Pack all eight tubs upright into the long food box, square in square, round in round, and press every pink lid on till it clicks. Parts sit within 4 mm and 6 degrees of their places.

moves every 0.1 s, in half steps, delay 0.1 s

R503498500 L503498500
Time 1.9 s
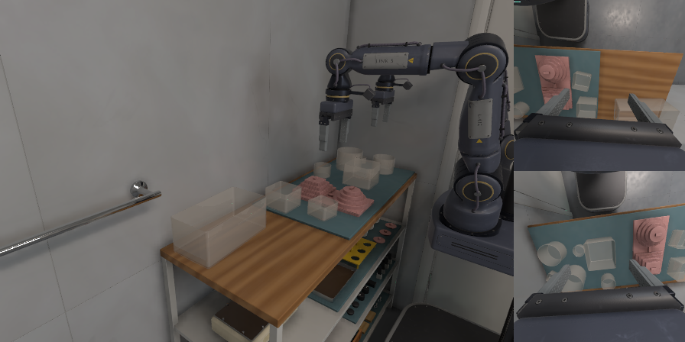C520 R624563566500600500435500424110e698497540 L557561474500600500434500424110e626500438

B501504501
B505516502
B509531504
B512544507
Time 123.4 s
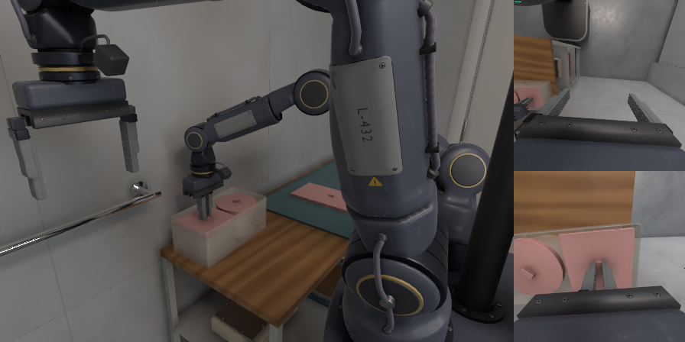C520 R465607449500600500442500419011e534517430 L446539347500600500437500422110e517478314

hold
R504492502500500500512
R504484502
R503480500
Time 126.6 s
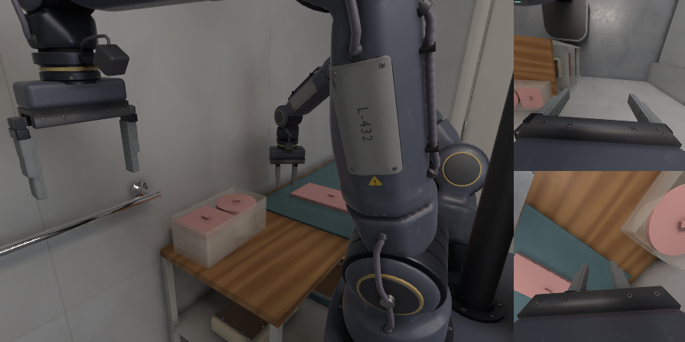C520 R527601496500600500400500498040e563493446 L446539348500600500437500422110e517478314

R587508567500536500500
R585508564500536500500
R589508565500538500500
R587510564501536499500
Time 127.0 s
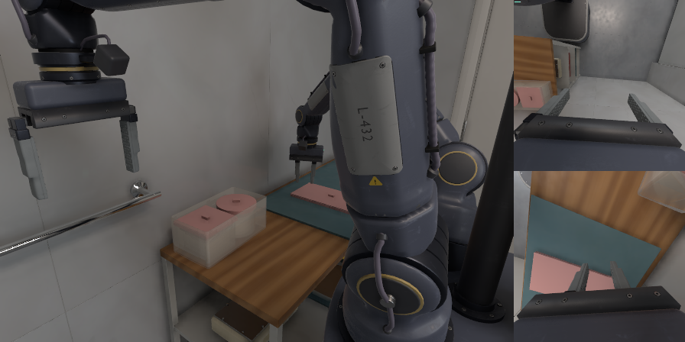C520 R545603510500600500403500524040e568494454 L446539348500600500437500422110e517478314

R589514565501538499500
R585520561500536500500
R583528562500536500500
R574544555500532500500
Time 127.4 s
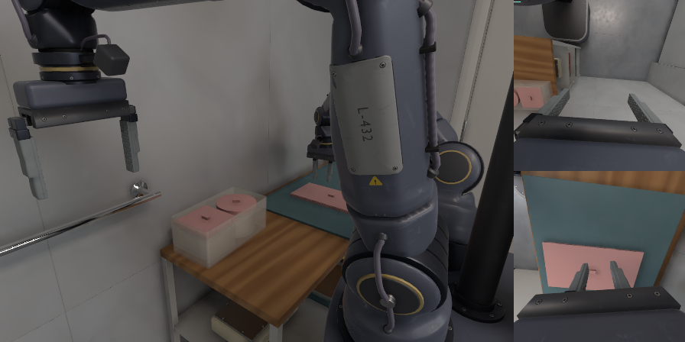C520 R563607524500600500413500550040e573498462 L446539348500600500437500422110e517478314

R560554543500524500500
R537550526501514501500
R516538512503506500500
R506520500
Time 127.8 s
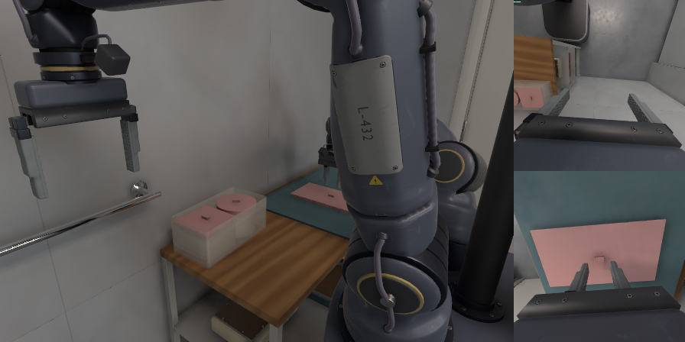C520 R573617532500600500422500562040e576507472 L446539348500600500437500422110e517478314

R501506499
R501500499500500500500
hold
R501502499
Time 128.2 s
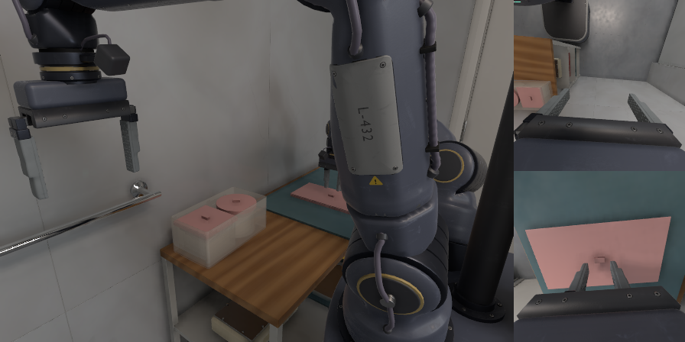C520 R574619532500600500422500562040e575509473 L446539348500600500437500422110e517478314

R500512497
R500526497
R501530499
R501528499
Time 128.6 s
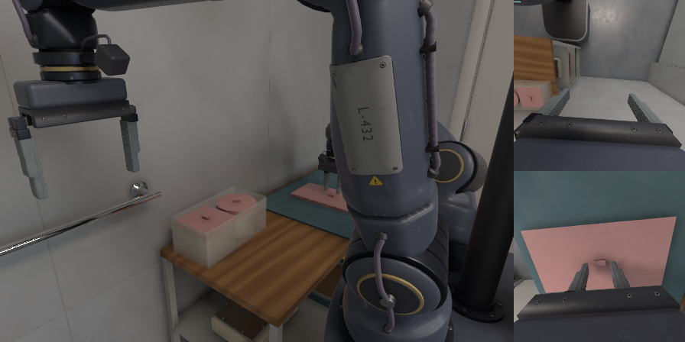C520 R574623532500600500422500562040e575510474 L446539348500600500437500422110e517478314

R501518499
R501508499
hold
R501500499
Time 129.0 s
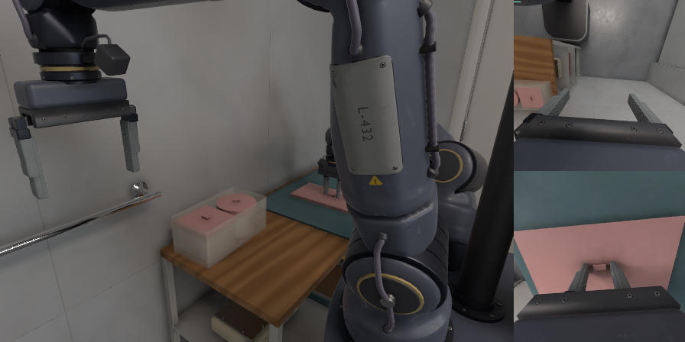C520 R573627532500600500422500562040e574513476 L446539348500600500437500422110e517478314

R501500499500500500460
hold
hold
hold
hold
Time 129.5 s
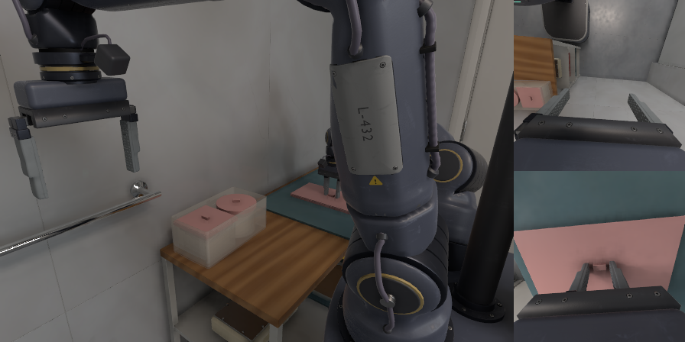C520 R574627532500600500422500562030e574513476 L446539348500600500437500422110e517478314

hold
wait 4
R500498497
hold
hold
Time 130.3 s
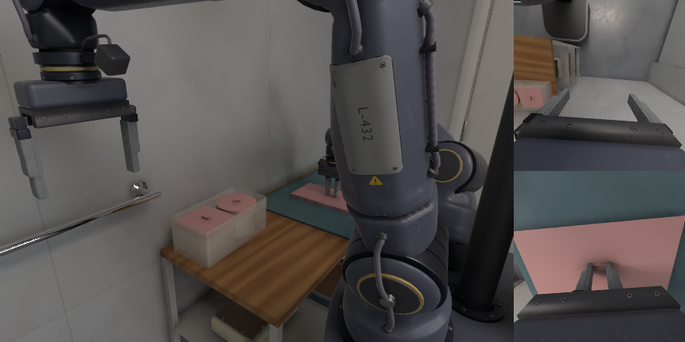C520 R573627532500600500422500562023e574513476 L446539348500600500437500422110e517478314

hold
R497466497
R492434494500496500500
R477410486500488500500
R460404474500478500500
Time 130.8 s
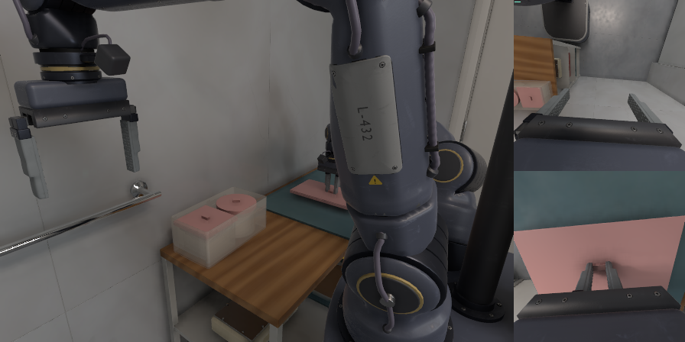C520 R573621531500600500421500562023e575509473 L446539348500600500437500422110e517478314

R441414464500468500500
R426428457500460500500e486460448
R413448449500456500500
R408462446500452500500
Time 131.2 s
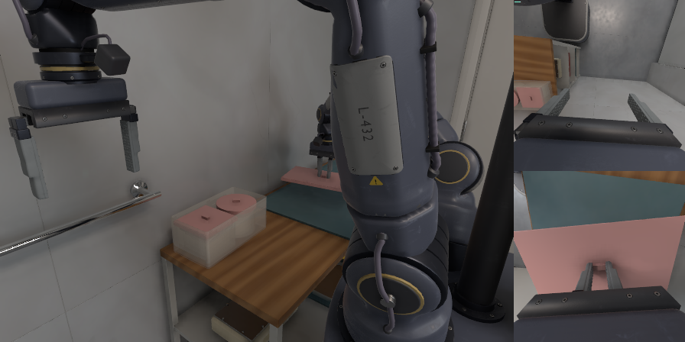C520 R561603525500600500410500543023e574498462 L446539348500600500437500422110e517478314

R404474444499448501500
R404480444499448501500
R404486444500450500500
R402486443500448500500
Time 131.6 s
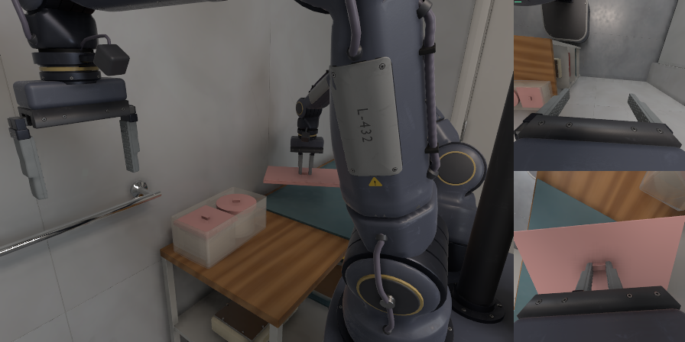C520 R541597514500600500400500509023e570495455 L446539348500600500437500422110e517478314

R402486443500448500500
R404486444499448501500
R402486443499448501500
R404486441500448500500
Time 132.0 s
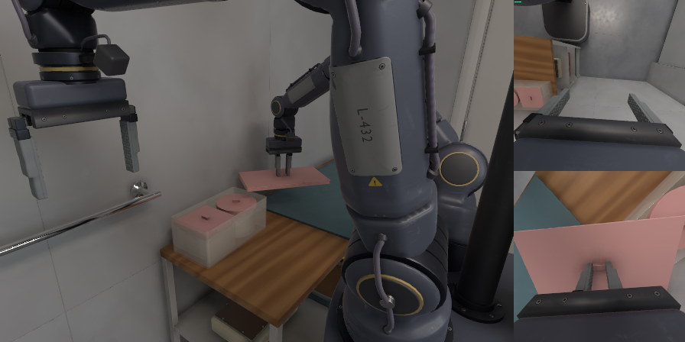C520 R520595502500600500404500471023e564495450 L446539348500600500437500422110e517478314

R405488443501448501500
R404490444500450503500
R408494446499452501500
R415498450500454500500
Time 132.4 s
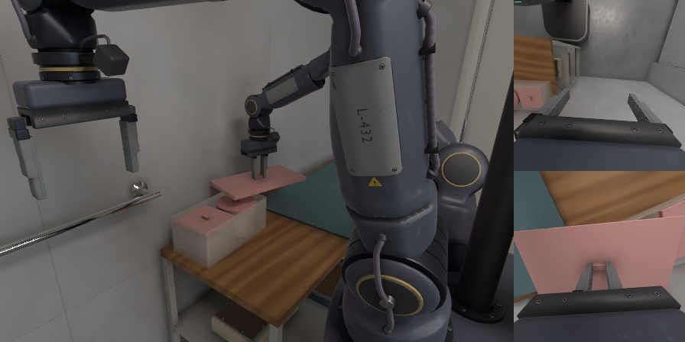C520 R500593490500600500422500438023e556499447 L446539348500600500437500422110e517478314

R438506464500466500500
R460510477501478501500
R484508488500490503500
hold
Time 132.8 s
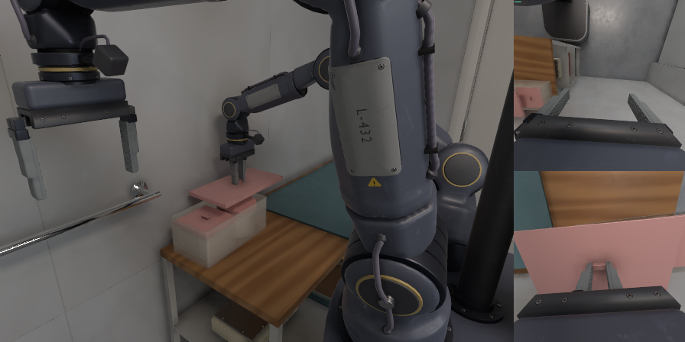C520 R485594482501600500440500420023e548506445 L445539348500600500437500422110e517478314

R503498500500500500500
R503498500
R502498496
R494494481
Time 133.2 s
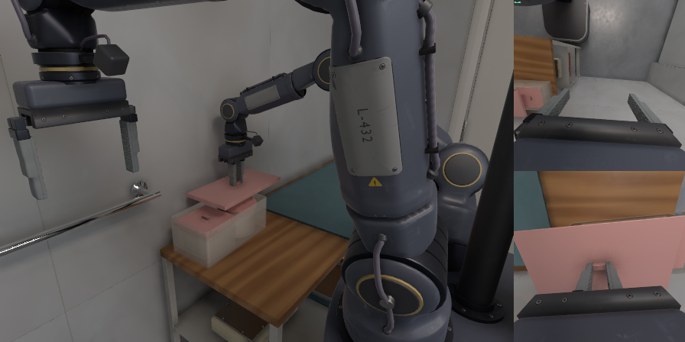C520 R485594482500600500441500419023e548506445 L446539348500600500437500422110e517478314

R484492461500500503500e491494475
R473500438501500507500e488490463
R467510425501500507500
R471518432501498507500
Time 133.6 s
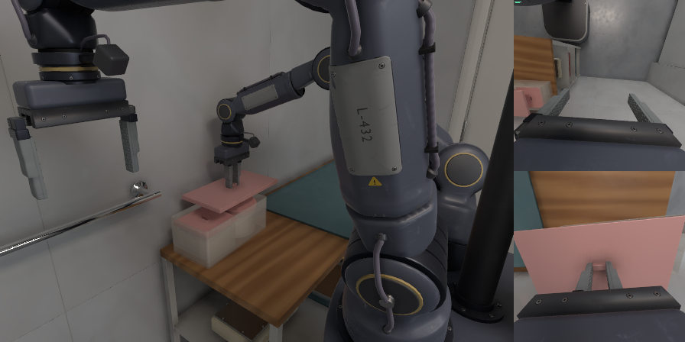C520 R481594475498600501441499419023e547505440 L446539348500600500437500422110e517478314

R480520454
R491522475
R498520491
R499512499
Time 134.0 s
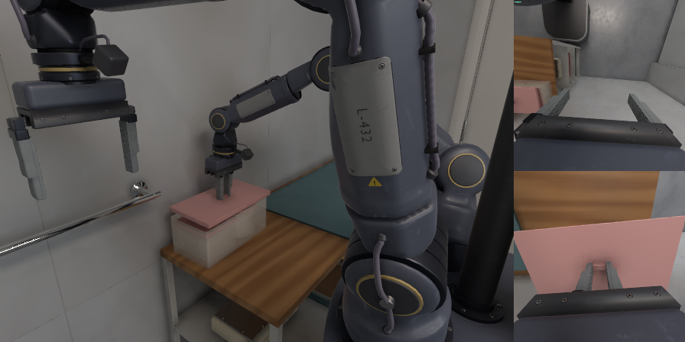C520 R476599464495600501442498418023e544505435 L445539347500600500437500422110e517478314

R494504500
R493498498
R493498498
R496502498500500497500
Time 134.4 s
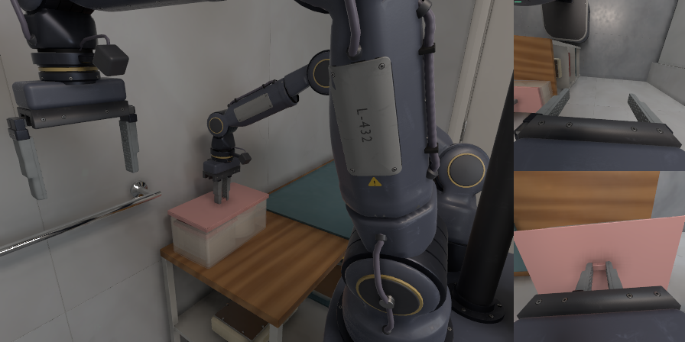C520 R474600463495600501442498419023e543507435 L445539347500600500437500422110e517478314

R497504500499500496500
R497506500499500496500
R500506500499500496500
R500510500
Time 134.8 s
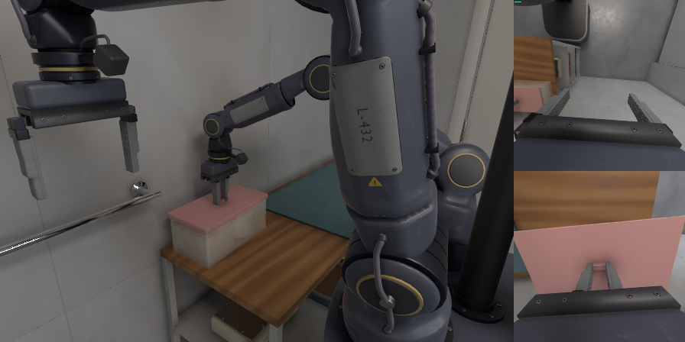C520 R474602463499600500442500419023e540510436 L446539347500600500437500422110e517478314

R500514500
R500518500
R500520500
R500526500
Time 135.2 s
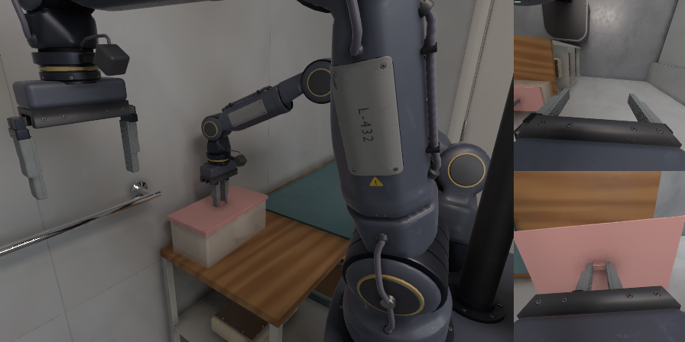C520 R474603463500600500442500419023e539512436 L446539347500600500437500422110e517478314

R500530500
R500530500
R500530500500500500500
hold
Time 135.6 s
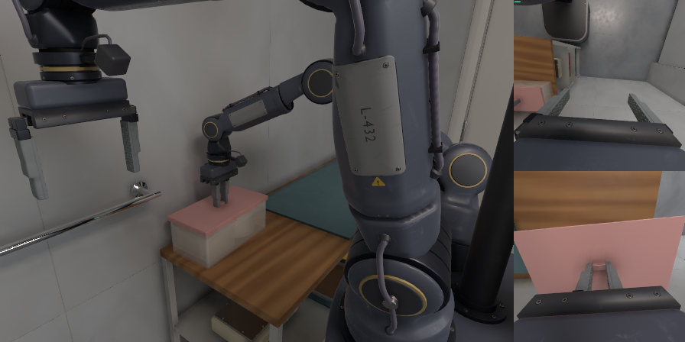C520 R474603463500600501442500419024e539512436 L446539347500600500437500422110e517478314

hold
R500514500
R500502500500500500523
R500498500
hold
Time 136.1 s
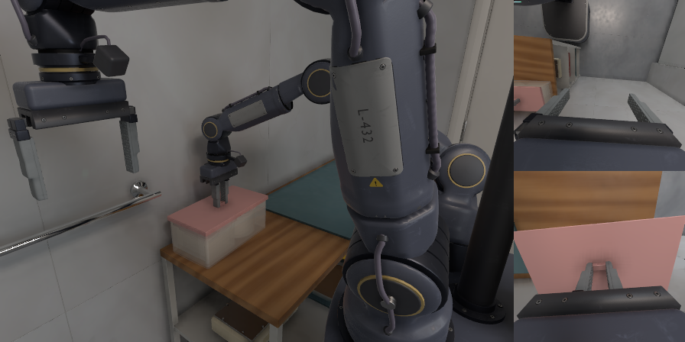C520 R474603463500600501442501419023e539512436 L446539348500600500437500422110e517478314

hold
hold
hold
R506494500
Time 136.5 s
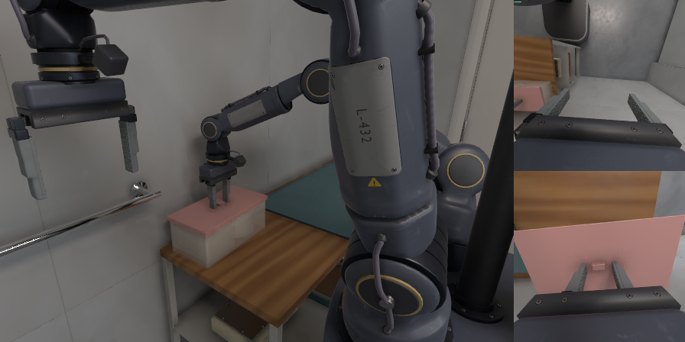C520 R473603463500600501442501419047e539512436 L445539347500600500437500422110e517478314

R514470498
R529442496
R554426491
R580428487
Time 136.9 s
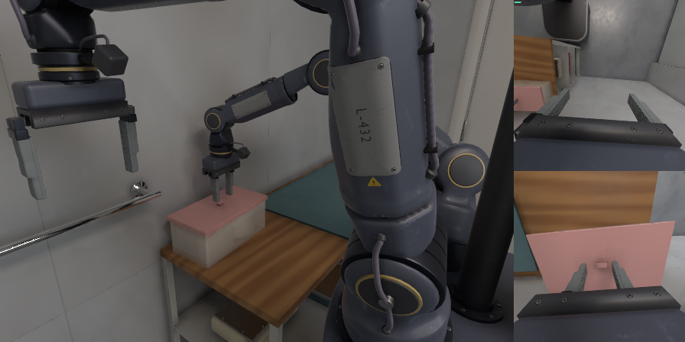C520 R477596463500600501442500419047e542507435 L445539347500600500437500422110e517478314

R596434484
R603444482
R603452482
R597460485
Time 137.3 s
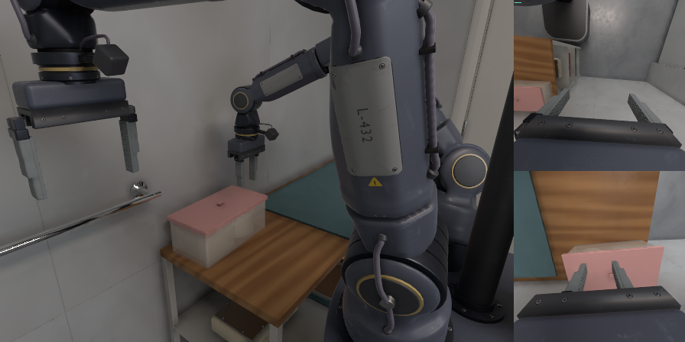C520 R496583459499600501442500419047e559490432 L446539347500600500437500422110e517478314

R577474487
R554488491
R529496496
hold
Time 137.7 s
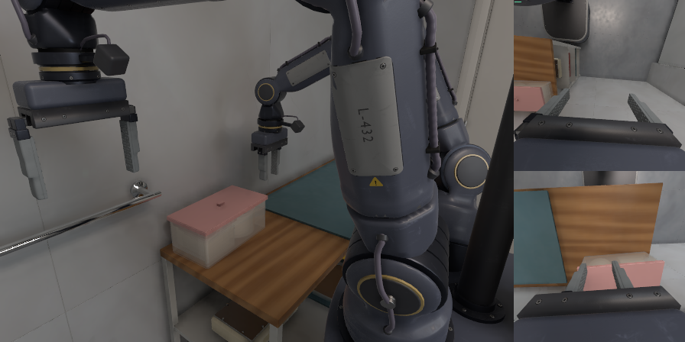C520 R510578457500600501442500419047e573481431 L446539347500600500437500422110e517478314

hold
R503500500
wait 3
R504500502
hold
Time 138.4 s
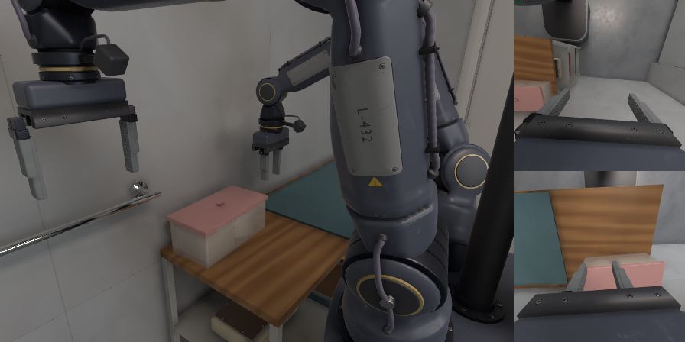C520 R510578457500600501442501419047e574481431 L446539348500600500437500422110e517478314

hold
hold
hold
hold
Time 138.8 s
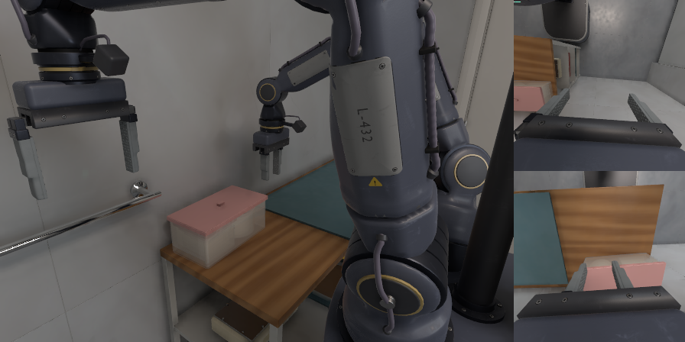C520 R511579457500600501442501419047e574481431 L446539348500600500437500422110e517478314

hold
hold
hold
hold
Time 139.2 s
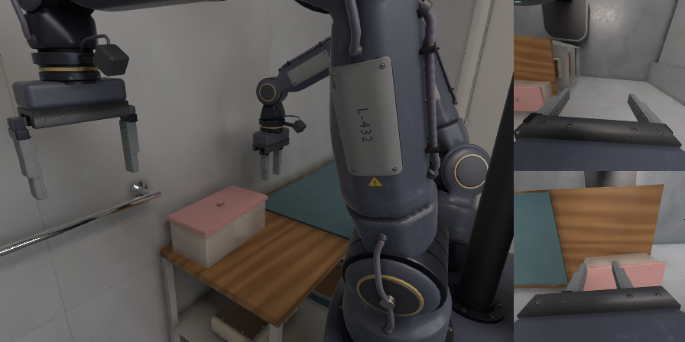C520 R511578457500600501442501419047e574481431 L446539348500600500437500422110e517478314

hold
hold
hold
hold
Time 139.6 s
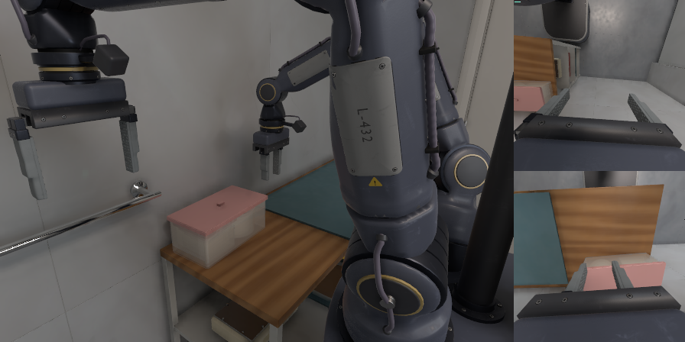C520 R511578457500600501442501419047e574481431 L446539348500600500437500422110e517478314

done
